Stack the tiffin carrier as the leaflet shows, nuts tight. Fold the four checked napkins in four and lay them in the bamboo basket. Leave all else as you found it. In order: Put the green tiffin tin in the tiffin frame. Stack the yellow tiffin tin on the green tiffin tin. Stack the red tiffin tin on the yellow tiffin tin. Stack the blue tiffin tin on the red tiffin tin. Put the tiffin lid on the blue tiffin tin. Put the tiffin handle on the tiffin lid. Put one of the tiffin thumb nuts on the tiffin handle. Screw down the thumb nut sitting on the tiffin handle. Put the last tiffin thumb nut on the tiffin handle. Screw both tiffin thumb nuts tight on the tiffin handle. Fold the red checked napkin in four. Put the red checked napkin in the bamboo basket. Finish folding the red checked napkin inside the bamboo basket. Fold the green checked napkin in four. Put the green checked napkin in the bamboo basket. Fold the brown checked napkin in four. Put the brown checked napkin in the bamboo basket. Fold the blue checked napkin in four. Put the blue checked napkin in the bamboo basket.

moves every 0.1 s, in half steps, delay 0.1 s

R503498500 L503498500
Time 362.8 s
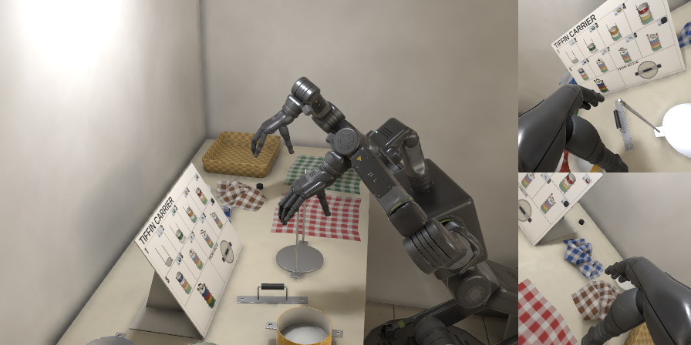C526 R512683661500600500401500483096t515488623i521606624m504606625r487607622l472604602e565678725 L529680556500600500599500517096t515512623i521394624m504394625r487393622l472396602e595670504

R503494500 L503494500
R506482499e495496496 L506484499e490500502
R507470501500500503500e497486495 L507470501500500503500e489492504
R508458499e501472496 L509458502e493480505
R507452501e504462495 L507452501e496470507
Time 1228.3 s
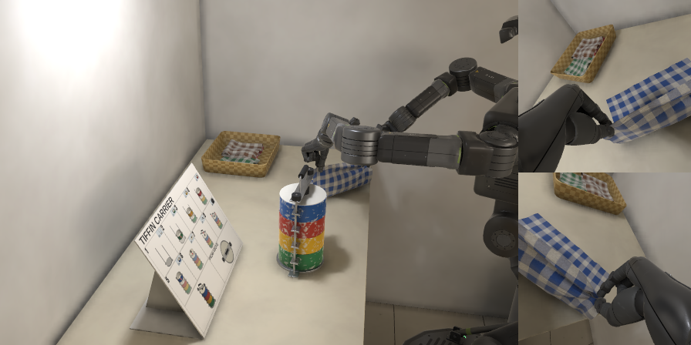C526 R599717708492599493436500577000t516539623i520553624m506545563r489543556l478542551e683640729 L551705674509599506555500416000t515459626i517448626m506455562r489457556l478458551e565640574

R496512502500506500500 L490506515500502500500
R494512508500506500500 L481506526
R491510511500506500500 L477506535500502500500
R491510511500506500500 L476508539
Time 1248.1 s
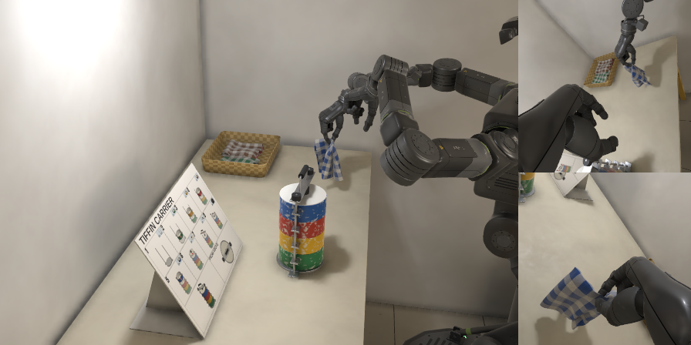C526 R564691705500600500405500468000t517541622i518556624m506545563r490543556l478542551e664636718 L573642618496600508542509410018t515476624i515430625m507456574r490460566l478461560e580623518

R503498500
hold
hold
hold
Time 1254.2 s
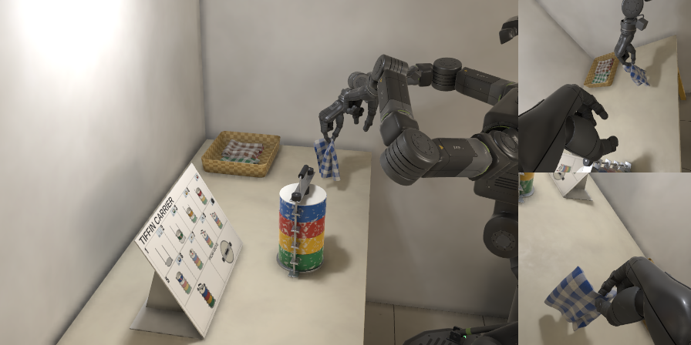C526 R564691705500600500405500468000t517541622i518556624m506545563r490543556l478542551e664635718 L573642618496600508542509410018t515476624i515430625m507456574r490460566l478461560e580623518

hold
hold
hold
hold
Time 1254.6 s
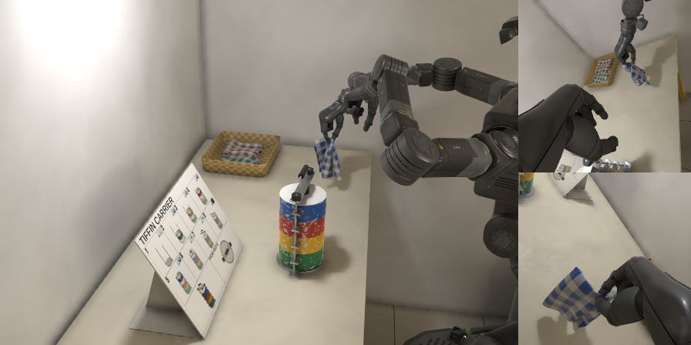C526 R564691705500600500405500468000t517541622i518556624m506545563r490543556l478542551e664635718 L573642618496600508542509410018t515476624i515430625m507456574r490460566l478461560e580623518

hold
hold
hold
hold
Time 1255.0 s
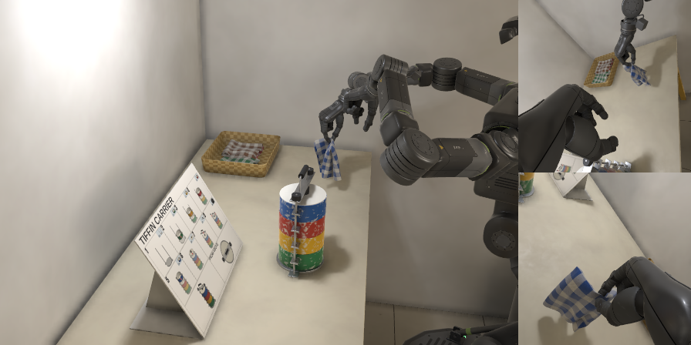C526 R564691705500600500405500468000t517541622i518556624m506545563r490543556l478542551e664635718 L573642618496600508542509410018t515476624i515430625m507456574r490460566l478461560e580623518

hold
hold
hold
hold
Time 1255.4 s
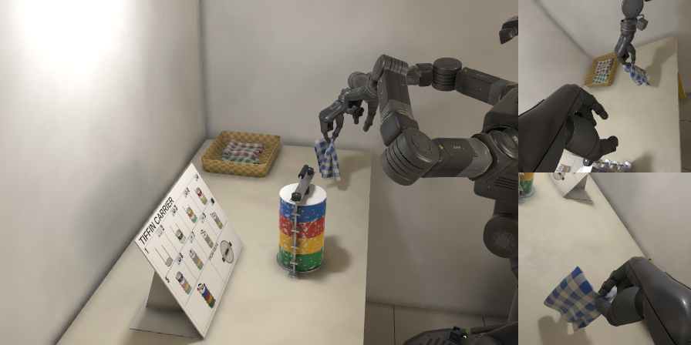C526 R564691705500600500405500468000t517541622i518556624m506545563r490543556l478542551e664635718 L573642618496600508542509410018t515476624i515430625m507456574r490460566l478461560e580623518

hold
hold
hold
R506496508499506504500
R513494516501512508500
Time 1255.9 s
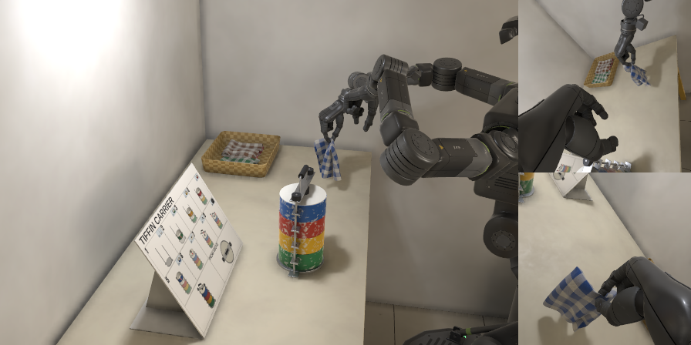C526 R564690705499600500405500469000t517541622i518556624m506545563r490543556l478542551e664635719 L573642618496600508542509410018t515476624i515430625m507456574r490460566l478461560e580623518

R521492525503518513500
R525490526501520514500
R528488528502524517500
R527490530502524517500
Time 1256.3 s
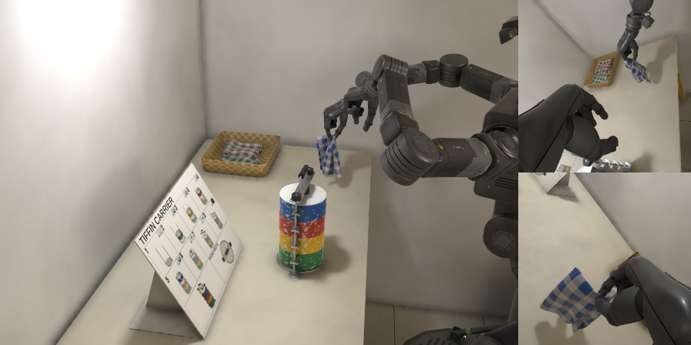C526 R568689711490600502402491482000t517541622i519556624m506545563r490543556l478542551e673632724 L573642618496600508542509410018t515476624i515430625m507456574r490460566l478461560e580623518

R527488530502524517500
R526490529502524517500e543472514
R526488529502524517500 Le502496501
R527490527502524517500
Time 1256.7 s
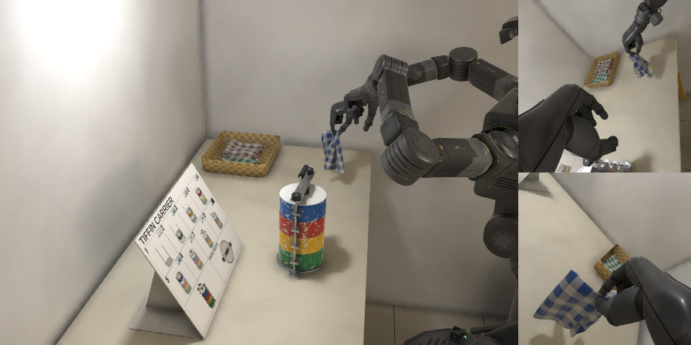C526 R573687717478597507402478500000t517541622i519556624m506545563r490543556l478542551e681627727 L573642618496600508542509410018t515476624i515430625m507456574r490460566l478461560e580623518

R527488527500524516500
R527492527500524516500
R526490529502526517500
R526490529502526517500
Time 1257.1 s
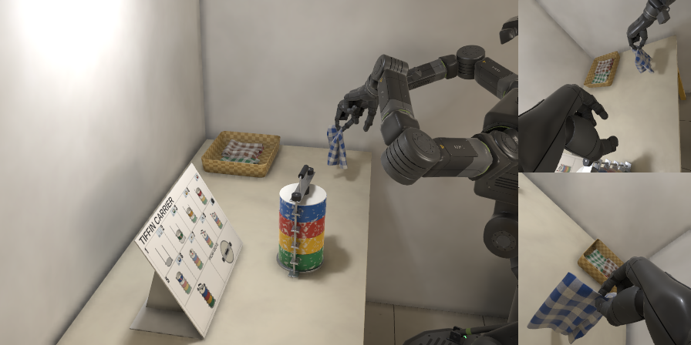C526 R577686722470595511406469514000t517541622i519556624m506545563r490543556l478542551e689630730 L573642618496600508542509410018t515476624i515430625m507456574r490460566l478461560e581622518

R524490530502526517500
R524490530502524517500
R526490529503524518500
R524490527503524518500
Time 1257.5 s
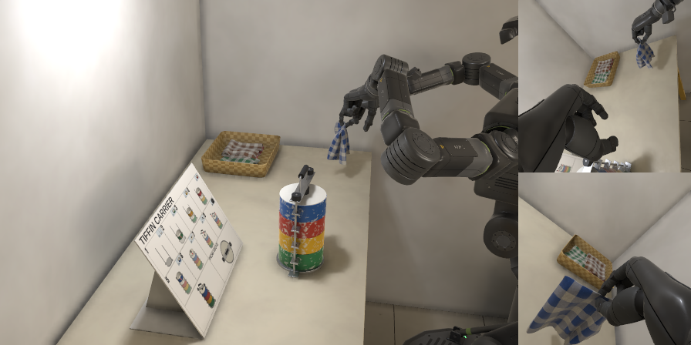C526 R581684728462591518414458528000t516541622i519556624m506545563r490543556l478542551e696636733 L573642618496600508542509410018t515476624i515430625m507456574r490460566l478461560e581622518

R524490527502526517500
R524490527502524517500
R519492521501520514500e516514503
R516494515501514511500
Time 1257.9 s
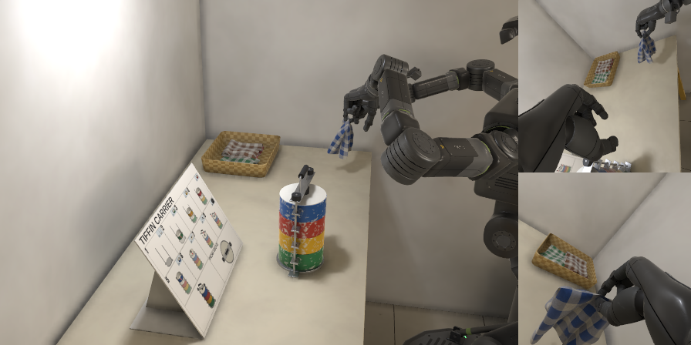C526 R585682734455586525424449541000t516541622i519556624m506545563r490543556l478542551e700641734 L573642618496600508542509410018t515476624i515430625m507456574r490460566l478461560e581622518

hold
hold
hold
hold
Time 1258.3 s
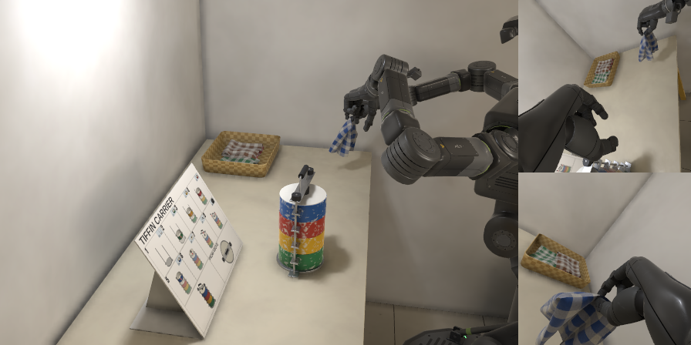C526 R586682735454585527427447543000t516541622i519556624m506545563r490543556l478542551e701642734 L573642618496600508542509410018t515476624i515430625m507456574r490460566l478461560e581622518

hold
hold
R501500498
hold
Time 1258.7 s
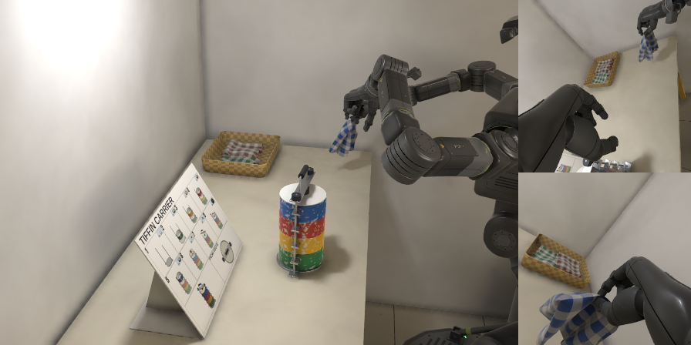C526 R586682735454585527427447543000t516541622i519556624m506545563r490543556l478542551e701642734 L573642618496600508542509410018t515476624i515430625m507456574r490460566l478461560e581622518

hold
hold
hold
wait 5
B506501502
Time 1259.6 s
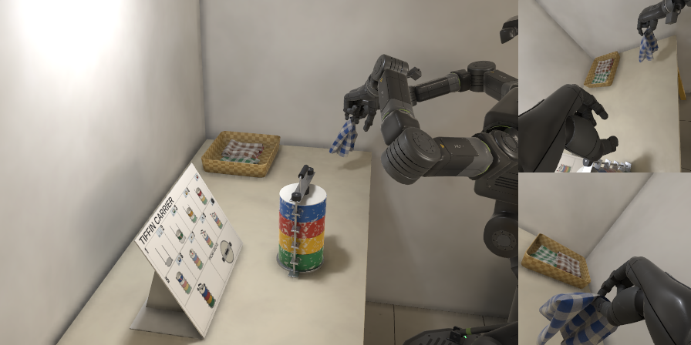C526 R586682735454585527427447543000t516541622i519556624m506545563r490543556l478542551e701642734 L573642618496600508542509410018t515476624i515430625m507456574r490460566l478461560e581622518

B515503505
B527505509
B537507512
B545508515
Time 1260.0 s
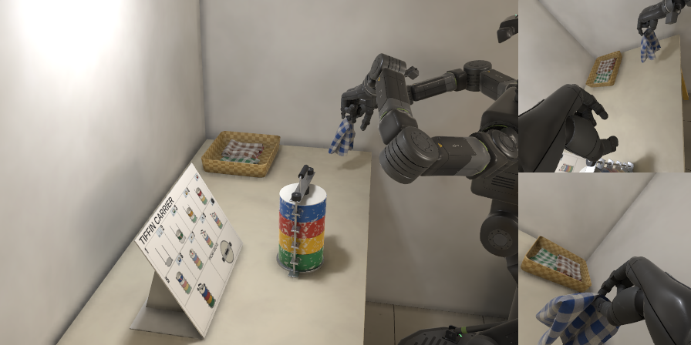C526 R577681736453584526427446541000t516541622i519556624m506545563r490543556l478542551e689642739 L567641619495600508544510411018t515476624i515430625m507456574r490460566l478461560e574622520

B553510518
B557511520
B561511521
B561511521
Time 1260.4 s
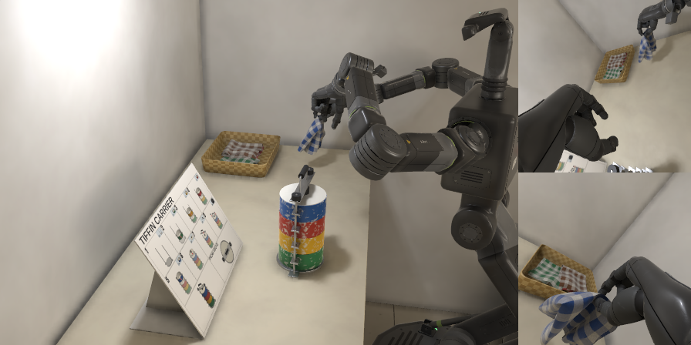C526 R549682740452585523424447538000t516541622i519556624m506545563r490543556l478542551e659642749 L545642623495600508548509413018t515476624i515430625m507456574r490460566l478461560e557622524

B560511520
B557511519
R501496498 B551510517
B545509515
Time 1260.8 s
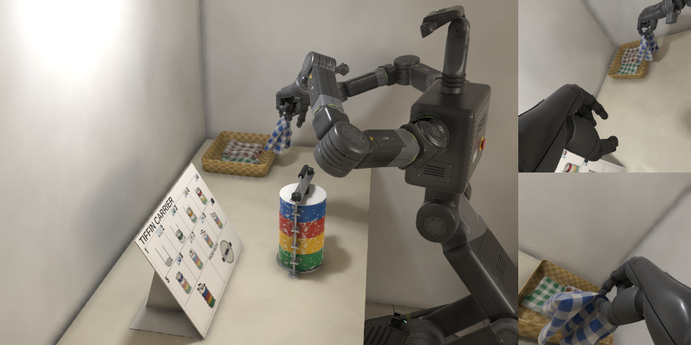C526 R518683743451585520422447533000t516541622i519556624m506545563r490543556l478542551e629642758 L520642626495600507553509416018t515476624i515430625m507456574r490460566l478461560e539622528

B535507512
B526505509
B515502505
hold
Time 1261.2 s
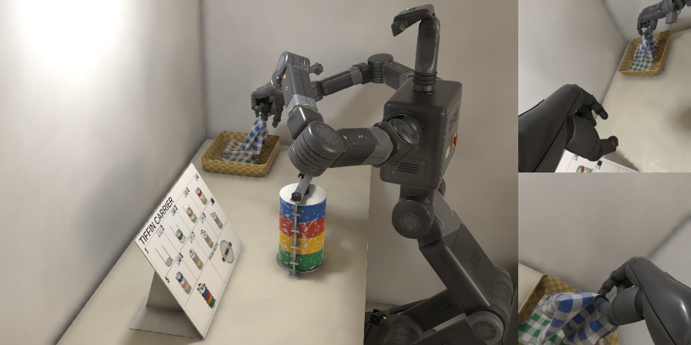C526 R500682743451585519421447530000t516541622i519556624m506545563r490543556l478542551e614642762 L507642626495600507556509418018t515476624i515430625m507456574r490460566l478461560e531622529

hold
hold
hold
hold
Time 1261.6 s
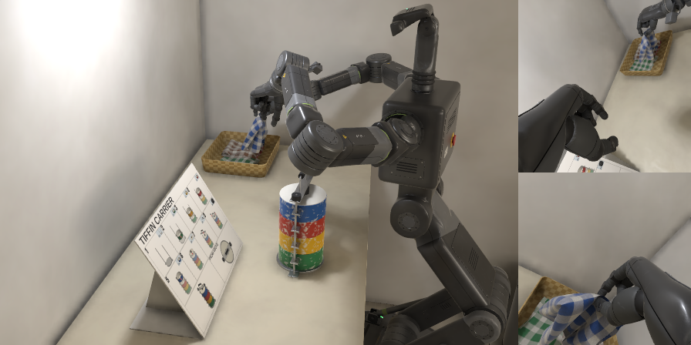C526 R501682743450585519421447530000t516541622i519556624m506545563r490543556l478542551e614642762 L508642626494600507556509418018t515476624i515430625m507456574r490460566l478461560e531622529

hold
hold
hold
hold
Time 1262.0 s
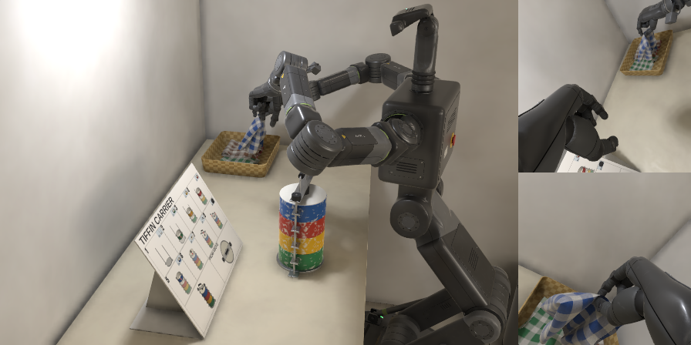C526 R500682744450585519421447530000t516541622i519556624m506545563r490543556l478542551e614642762 L506642627495600507556509418018t515476624i515430625m507456574r490460566l478461560e531622529

hold
hold
hold
hold
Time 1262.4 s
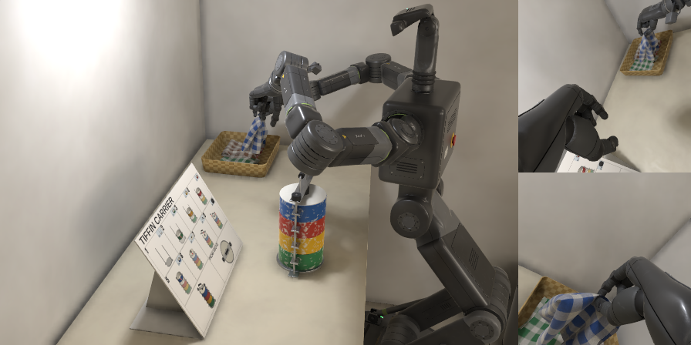C526 R500682743450585519421447530000t516541622i519556624m506545563r490543556l478542551e614642762 L507642627495600507556509418018t515476624i515430625m507456574r490460566l478461560e531622529

hold
hold
hold
hold
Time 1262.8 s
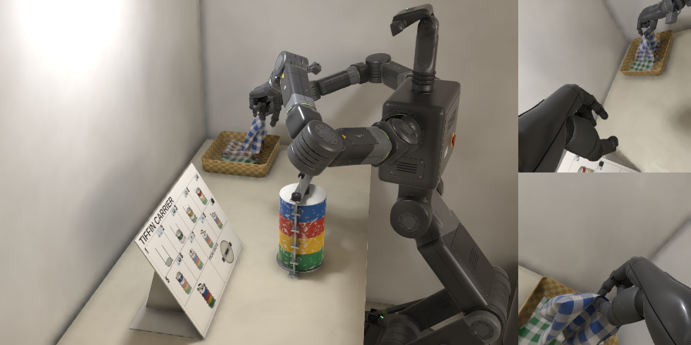C526 R500682743450585519421447530000t516541622i519556624m506545563r490543556l478542551e614642762 L507642627495600507556509418018t515476624i515430625m507456574r490460566l478461560e531622529

hold
hold
hold
hold
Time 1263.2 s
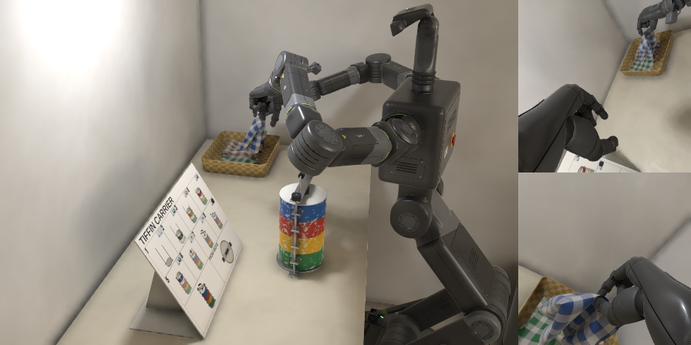C526 R500682743450585519421447530000t516541622i519556624m506545563r490543556l478542551e614642762 L507642627495600507556509418018t515476624i515430625m507456574r490460566l478461560e531622529

hold
hold
hold
hold
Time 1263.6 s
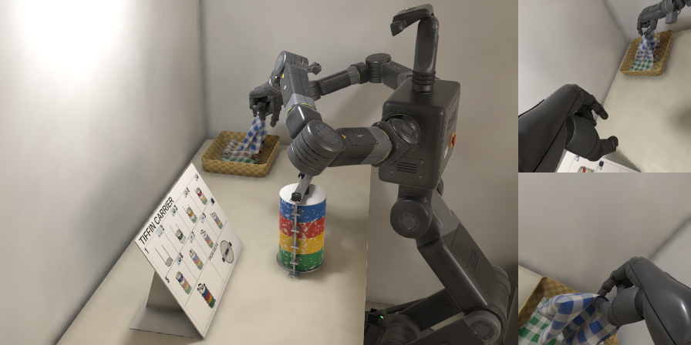C526 R500682743450585519421447530000t516541622i519556624m506545563r490543556l478542551e614642762 L507642627495600507556509418018t515476624i515430625m507456574r490460566l478461560e531622529

hold
hold
hold
R504502501500496497500
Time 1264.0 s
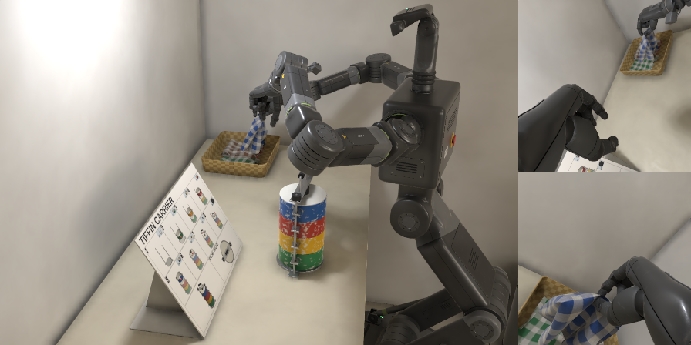C526 R500682743450585519421447530000t516541622i519556624m506545563r490543556l478542551e614642762 L507642627495600507556509418018t515476624i515430625m507456574r490460566l478461560e531622529

R506508502498492496500
R507514504498488493500
R507518504498484490500
R507522504498482490500
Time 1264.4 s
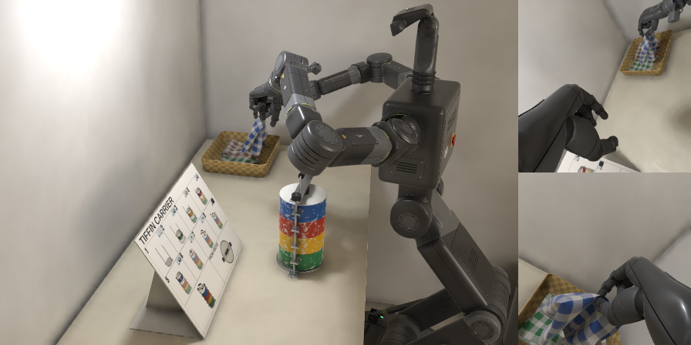C526 R501685744453587514417451525000t516541622i519556624m506545563r490543556l478542551e616641762 L507642627495600507556509418018t515476624i515430625m507456574r490460566l478461560e531622529

R507524504498480490500
R506528502498482490500
R503526503496484489500
R500526500496486489500
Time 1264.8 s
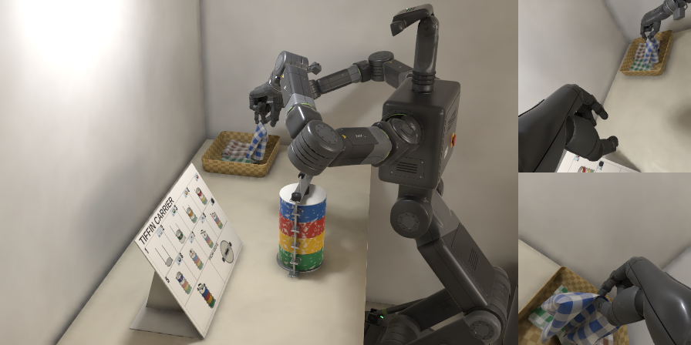C526 R502691744458590507411457515000t516541622i519556624m506545563r490543556l478542551e617640762 L507642627495600507556509418018t515476624i515430625m507456574r490460566l478461560e531622529

R499526502499486489500
R499530502499488489500
R499530502499490489500
R500526500499492492500e482482493
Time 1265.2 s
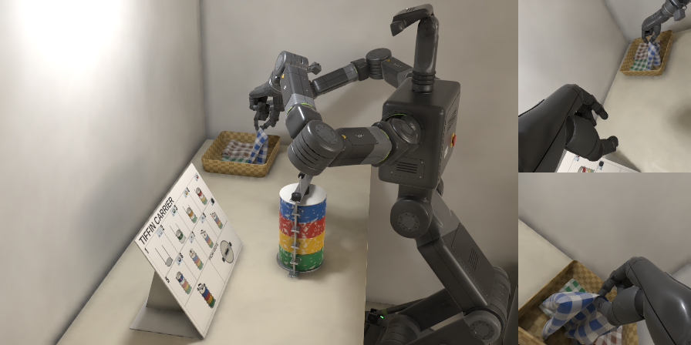C526 R502697744465594503407465508000t516541622i519556624m506545563r490543556l478542551e614637761 L507642627495600507556509418018t515476624i515430625m507456574r490460566l478461560e531622529

R498518499499492494500e482486493
R500508500500496497500e493490496
hold
hold
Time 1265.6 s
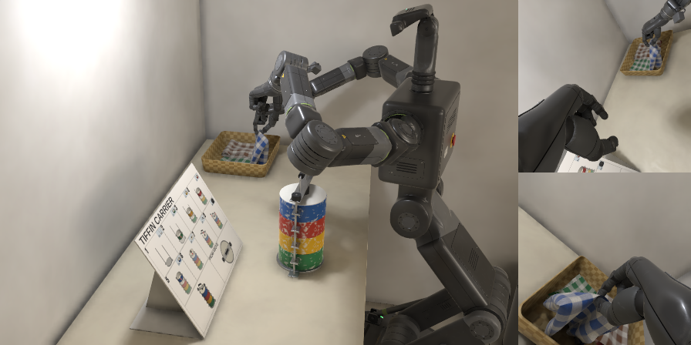C526 R501699744467594502406467505000t516541622i519556624m506545563r490543556l478542551e612635760 L507642627495600507556509418018t515476624i515430625m507456574r490460566l478461560e531622529

hold
hold
hold
hold
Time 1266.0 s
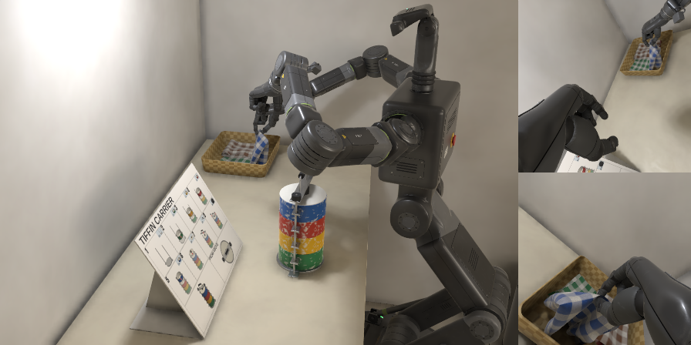C526 R501699744467594502406467505000t516541622i519556624m506545563r490543556l478542551e612635760 L507642627495600507556509418018t515476624i515430625m507456574r490460566l478461560e531622529

hold
hold
hold
R493500502500502497500
R483502505501504496500
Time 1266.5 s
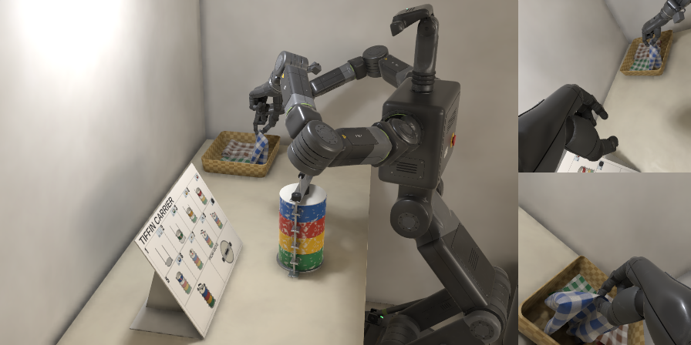C526 R501700744468595502406468506000t516541622i519556624m506545563r490543556l478542551e611635760 L507642627495600507556509418018t515476624i515430625m507456574r490460566l478461560e531622529

R472504506501506493500
R467506506499508492500
R461506507499510492500
R460508508499512492500
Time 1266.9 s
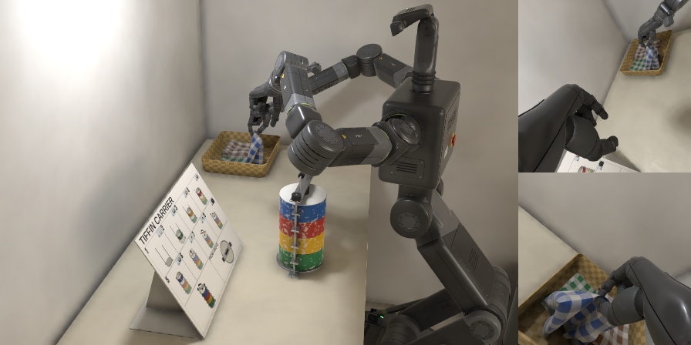C526 R495701746473596503404473511000t516541622i519556624m506545563r490543556l478542551e603633756 L507642627495600507556509418018t515476624i515430625m507456574r490460566l478461560e531622529

R461510510499516492500
R464512509499518492500
R465512508499520492500
R464512506498520490500e447506464
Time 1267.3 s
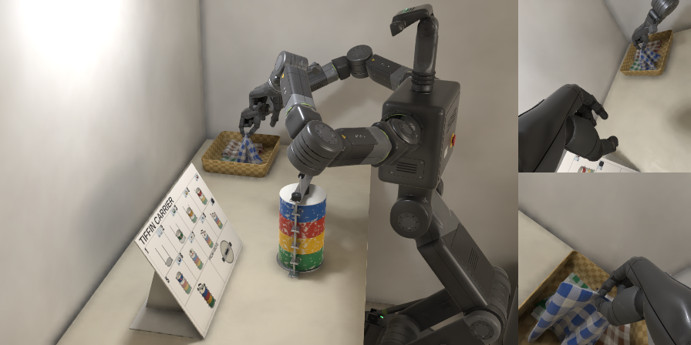C526 R487704747479598505405479522000t516541622i519556624m506545563r490543556l478542551e593634751 L507642627495600507556509418018t515476624i515430625m507456574r490460566l478461560e531622529

R465514508498520493500e449508464
R468514507499522494500
R472516508499524494500
R475516505498524496500
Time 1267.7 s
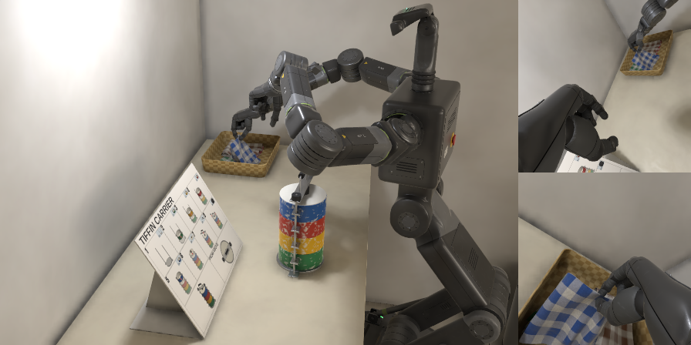C526 R481707749485599506408484536000t516541622i519556624m506545563r490543556l478542551e584636744 L507642627495600507556509418018t515476624i515430625m507456574r490460566l478461560e531622529

R481512505498518499500
R487510503498514499500
R495502503
hold
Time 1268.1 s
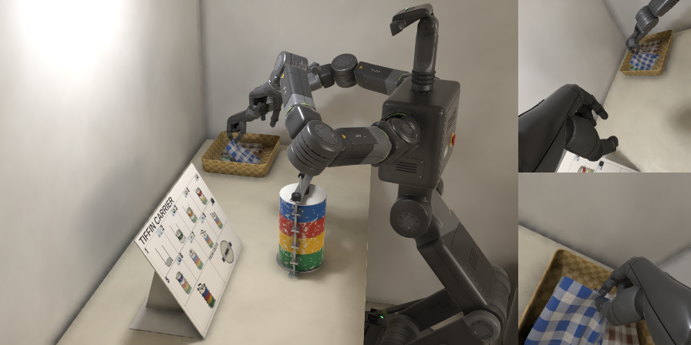C526 R477710749487599506412486545000t516541622i519556624m506545563r490543556l478542551e580639740 L507642627495600507556509418018t515476624i515430625m507456574r490460566l478461560e531622529

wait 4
R503498503
hold
hold
hold
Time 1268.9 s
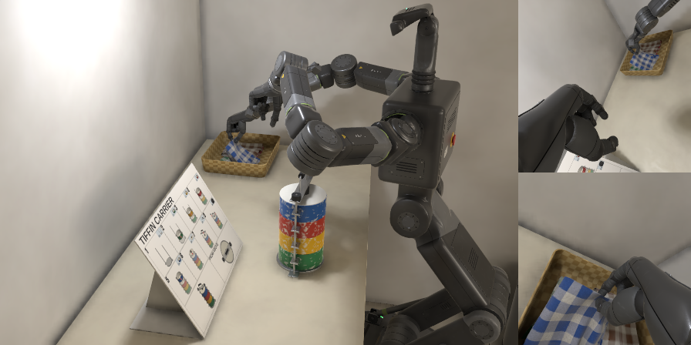C526 R477710750487599506412486545000t516541622i519556624m506545563r490543556l478542551e580639740 L507642627495600507556509418018t515476624i515430625m507456574r490460566l478461560e531622529

R497502500501502498500
R490508502501506498500
R485514503503510497500
R481518505503512497500
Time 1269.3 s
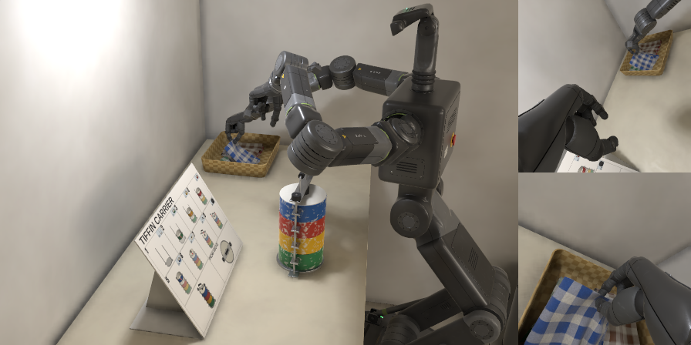C526 R476711750489599507413487548000t516541622i519556624m506545563r490543556l478542551e577641737 L507642627495600507556509418018t515476624i515430625m507456574r490460566l478461560e531622529

R479520504503512497500
R482524503503512497500
R485526506501510498500
R486528504
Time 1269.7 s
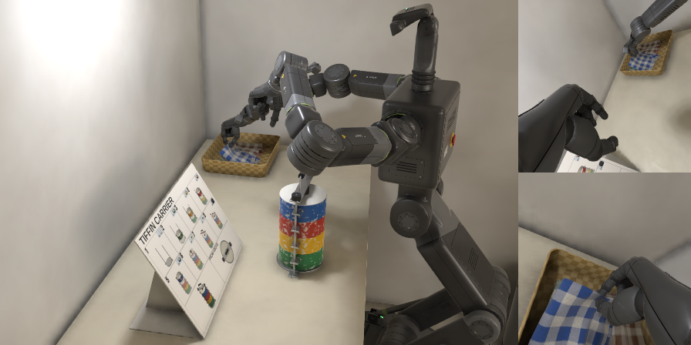C526 R471716751492599509417488555000t516541622i519556624m506545563r490543556l478542551e571647729 L506642627495600507556509418018t515476624i515430625m507456574r490460566l478461560e531622529

R489528504500504500500
R489526504502504501500
R492522504502504501500
R496518502
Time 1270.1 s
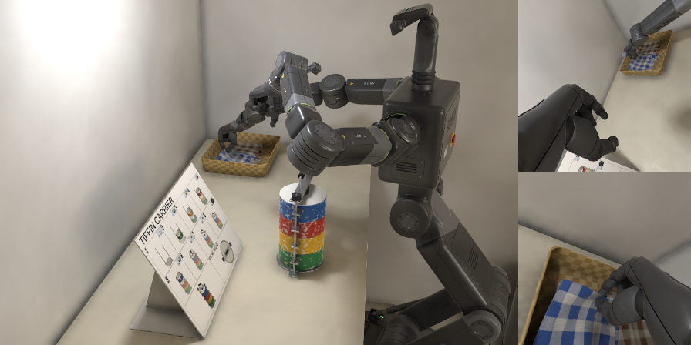C526 R469722752492599510419488557000t516541622i519556624m506545563r490543556l478542551e568654722 L507642627495600507556509418018t515476624i515430625m507456574r490460566l478461560e531622529

hold
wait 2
Rt501514494i501484493
Rt500506498i499492497m500500502r500499502l500499501
Rt499490501i497508500m500499507r500499504l501499503
